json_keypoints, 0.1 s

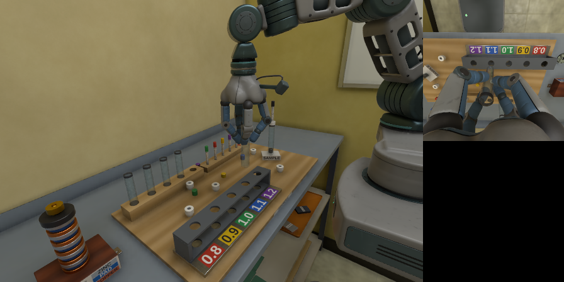R 401 117 225, 2 -1 -100, 73 69 0, 16, tips 0 -25 156, 9 0 157, 0 10 157, -25 0 156. Base. Camera 131 575 424, 59 -72 -36, -78 -62 -6
{"arm": {"points": [399.1, 118.2, 345.0, 388.1, 104.2, 225.0, 414.3, 128.9, 225.1], "thumb": [0.0, -25.2, 155.9], "index": [9.5, 0.0, 157.4], "middle": [0.0, 9.8, 157.2], "ring": [-24.8, 0.0, 156.1]}, "base": [0.0, 0.0, 0.000]}

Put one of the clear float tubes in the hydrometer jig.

{"arm": {"points": [400.9, 116.9, 345.9, 393.6, 109.5, 225.9, 408.8, 124.1, 225.9], "thumb": [0.0, -15.6, 152.2], "index": [-8.7, 0.0, 146.2], "middle": [0.0, -8.0, 146.4], "ring": [-10.5, 0.0, 149.7]}, "base": [-0.1, 0.0, 0.000]}
